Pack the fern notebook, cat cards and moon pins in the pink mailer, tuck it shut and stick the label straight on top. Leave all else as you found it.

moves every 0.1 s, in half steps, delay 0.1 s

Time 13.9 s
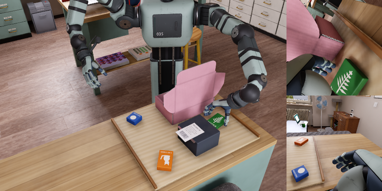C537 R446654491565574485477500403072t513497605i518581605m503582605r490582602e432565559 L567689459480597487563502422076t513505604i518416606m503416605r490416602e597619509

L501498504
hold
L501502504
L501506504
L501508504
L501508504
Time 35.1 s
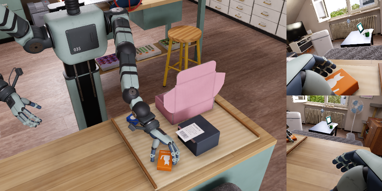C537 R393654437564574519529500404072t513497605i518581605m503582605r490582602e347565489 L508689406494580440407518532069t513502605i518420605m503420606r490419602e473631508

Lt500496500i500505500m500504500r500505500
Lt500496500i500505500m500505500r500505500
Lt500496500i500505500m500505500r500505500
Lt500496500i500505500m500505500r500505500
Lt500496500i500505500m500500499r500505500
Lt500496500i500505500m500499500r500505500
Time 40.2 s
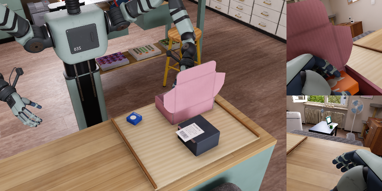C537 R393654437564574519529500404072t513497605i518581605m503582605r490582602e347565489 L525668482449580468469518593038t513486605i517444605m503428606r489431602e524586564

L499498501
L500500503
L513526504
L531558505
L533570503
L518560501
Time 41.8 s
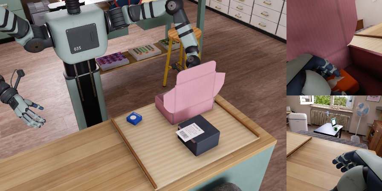C537 R396656438563574523538497408072t513497605i518581605m503581605r490582602e346568485 L532685482449579467469519593039t512487605i518443604m503427605r489430602e529601559

R532526498491468497500t500506500i500497500m500498500 L497500503
R534526499491468497500t500497499i500502499m500501500 L497498503t500501500i500498500m500499500r500499500
R534526499490468496500 Lt500502500i500496500m500498500r500498500
R535524498490468496500 L497492503t500507500i500490501m500494500r500495500
R534524499491470497500 L499468507t500509500i500484501m500492500r500492500
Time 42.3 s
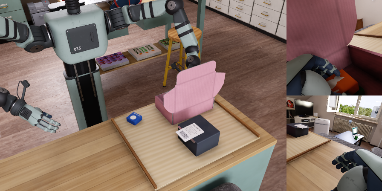C537 R406663437555576535564489424067t513500605i518580605m503580605r490582602e349578474 L531684482449580468469518593043t512489605i518442604m503425606r489428602e529601559

R535524500491470497500 L502444513t500510500i500482501m500490500r500490500
R535524500491468497500 L503428520t500509499i500485500m500491499r500490500
R531522499491470497500 L504424528t500506500m500495500r500494500
R520514499494482497500 L505426547m500499500r500499500
L506436561m500501500r500502500
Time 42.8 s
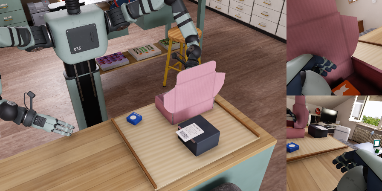C537 R415670436545578544583482447070t513498604i518581605m503580605r490581602e355590466 L532671486449580468469518593073t512502604i518420605m503413605r489415602e527590566

L504460545m500503500r500503500
L501484520
Lm500503500
Lm500503500
hold
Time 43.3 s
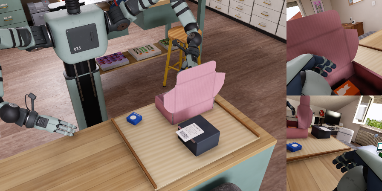C537 R416670436545578544584481449070t513498604i518581605m503580605r490581602e355591465 L533662494449579468469518593074t512503605i518419605m503416606r489418602e524583574

hold
hold
R497498503
L497498503
hold
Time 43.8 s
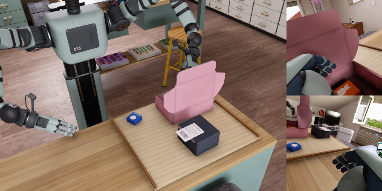C537 R416671436545578544584481449070t513498604i518581605m503580605r490581602e355591465 L533662494449579468469518593073t512503605i518419605m503418606r489418602e524583574

hold
hold
B500503500
B501512500
R500498503 B501524501
L507502504500500500500 B502536501
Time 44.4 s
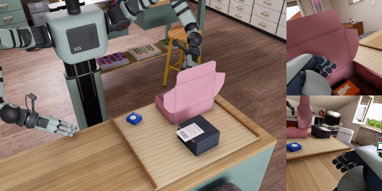C537 R417671436545577545584481449070t513498604i518581605m503580605r490581602e357591466 L534661495449580468469518593073t512503605i518419605m503418606r489418602e526583575

B502547502
B503555502
B503559502
B503560502
B503559502
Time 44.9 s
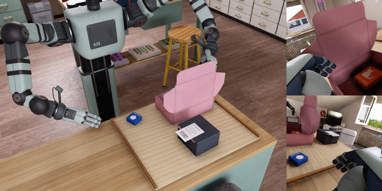C537 R442670447545578545584481449070t513498604i518581605m503580605r490581602e381591476 L559662506449580468468518593073t512503605i518419605m503418606r489418602e549583586

B503554502
B502547501
B502538501
B501527501
B501513501
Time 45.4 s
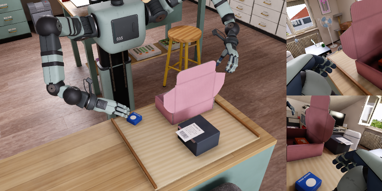C537 R468670459544578545584481450070t513498604i518581605m503580605r490581602e406591487 L585662519449580467468518593073t512503605i518419605m503418606r489418602e574582598

hold
hold
hold
hold
hold
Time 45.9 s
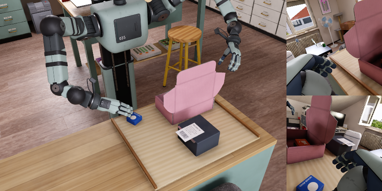C537 R469671460545577545584481450070t513498604i518581605m503580605r490581602e409591488 L586661519450580467468518593073t512503605i518419605m503418606r489418602e576582600

hold
hold
hold
hold
R501502504
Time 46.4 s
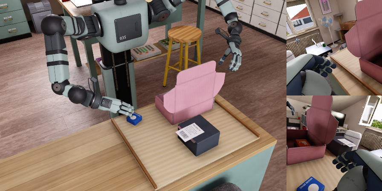C537 R471671460544578545584481450070t513498604i518581605m503580605r490581602e409591488 L587662520449580467468518593073t512503605i518419605m503418606r489418602e577582600

R516524515500498500500
R527548527500496500500
R530556529500496500500
R527552527499496499500
R519546521
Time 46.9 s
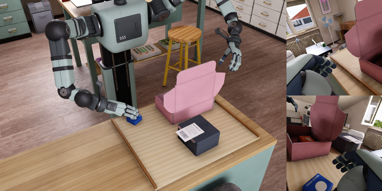C537 R475679464543577546585481452070t513498604i518581605m503581605r490581602e414596486 L587662520449580467468518593073t512503605i518419605m503418606r489418602e577582600

R512536517
R504520510
hold
hold
hold
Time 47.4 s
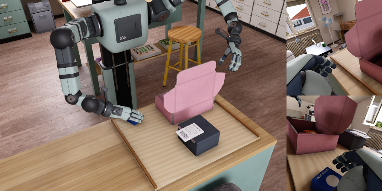C537 R479687467543578546586480453070t513498604i518581605m503581605r490581602e417601484 L587662520449580467468518593073t512503605i518419605m503418606r489418602e577582600

R499500501
R499504501
R497508503
R497508503
R499508501
R497508500
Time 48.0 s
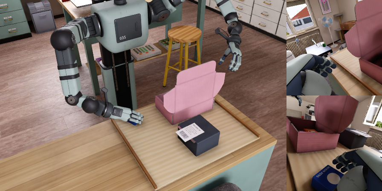C537 R479689468543577546586480453070t513498604i518581605m503581605r490581602e417603484 L587662520449580467468518593073t512503605i518419605m503418606r489418602e577582600

R497508500
R499510501
R497498503
Rt497500500
R500498503
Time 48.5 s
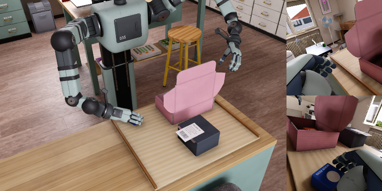C537 R478689467543578546586481453070t514498604i518581605m503581605r490581602e417604483 L587662520449580467468518593073t512503605i518419605m503418606r489418602e577582600

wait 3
Rt500504500i500496500m500497500r500497500
Rt500506500i500494500m500495500r500495500
Ri500494500m500495500r500495500
Rt500506500i500494500m500495500r500495500
Rt500506500i500494500m500495500r500495500
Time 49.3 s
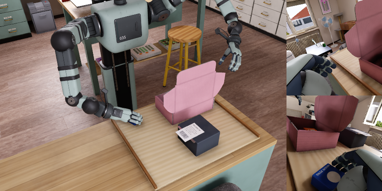C537 R479689467543578546586480453061t513502604i518576605m503576605r490577602e417604483 L587662520449580467468518593073t512503605i518419605m503418606r489418602e577582600

Rt500506500i500494500m500495500r500495500
Rt500505500i500494500m500495500r500495500
Rt500501500i500499500m500495500r500495500
Rm500495500r500495500
Rm500495500r500495500
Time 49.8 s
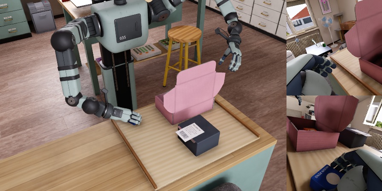C537 R479689467543577546586480453049t513508604i518570605m503569605r490570602e417604483 L587662520449580467468518593073t512503605i518419605m503418606r489418602e577582600

Rt500502500i500499500m500499500r500495500
Rt500509500i500495500
Rt500515499i500492500m500498499
Rt500518498i500491500m500496499
Rt500516498m500495499r500497499
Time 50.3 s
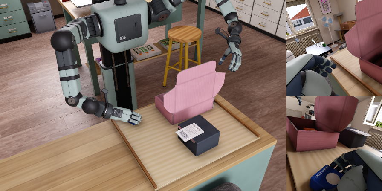C537 R479689467543577546586480453047t513509604i518570605m503567605r490564602e417604483 L587662520449580467468518593073t512503605i518419605m503418606r489418602e577582600

Rt500517498i499489499m500494499
hold
hold
Ri500490499r500498500
hold
hold
R499500501
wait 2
R499482501
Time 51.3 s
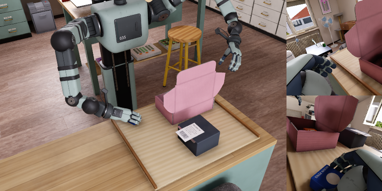C537 R479689467543577546586480453046t513509605i518569605m503567605r489564602e417604483 L587662520449580467468518593073t512503605i518419605m503418606r489418602e577582600

R500464503
R509454503500502500500i499494500m501493499r500497500
R520452503500508500500
R537450500500516500500
R554450499500522500500
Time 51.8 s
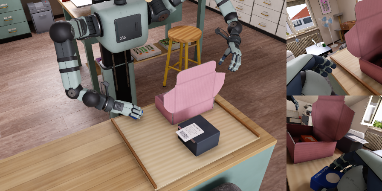C537 R482680467545578544584481449044t513510605i518566606m503568606r489564602e417596486 L587662520449580467468518593073t512503605i518419605m503418606r489418602e577582600

R566452501500526500500
R566456501500526500500
R541472501500518500500m500493498r501496499
R513488501
hold
